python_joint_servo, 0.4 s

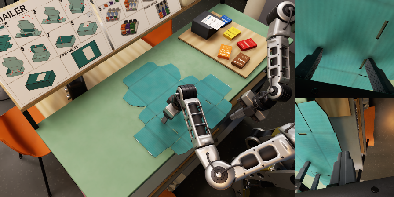R joints 104 -17 -107 112 63 -70 51, 270 161 53, 42 27 -87, -91 10 -41, 0. L joints 42 53 -40 103 58 -90 29, 481 299 17, 26 -2 -97, 10 99 0, 80. Torso joints 384. Base. Camera 183 797 925, 38 -44 -81, -76 -65 0
right.servo_j([1.820, -0.292, -1.871, 1.963, 1.105, -1.228, 0.886])
right.gripper.move(0.000)
left.servo_j([0.741, 0.929, -0.706, 1.803, 1.021, -1.577, 0.500])
left.gripper.move(0.080)
torso.move(0.384)
base.move(0.000, 0.000, 0.000)

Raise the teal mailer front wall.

right.servo_j([1.567, -0.295, -1.960, 1.833, 0.813, -1.258, 0.824])
left.servo_j([0.718, 0.911, -0.707, 1.785, 1.004, -1.568, 0.488])
torso.move(0.383)
